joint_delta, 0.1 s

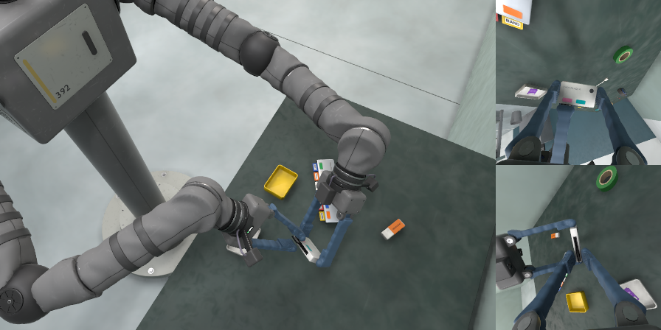R joints 65 26 -68 98 -159 75 67, 672 1 121, 62 38 -69, -13 -81 -57, 14. L joints 69 12 -49 48 -124 95 48, 714 17 109, 6 -65 -75, 77 -44 45, 75. Camera 740 -242 897, -29 38 -88, 82 57 -2

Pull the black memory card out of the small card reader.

R500499500499499500501486 L500500500500500500500488
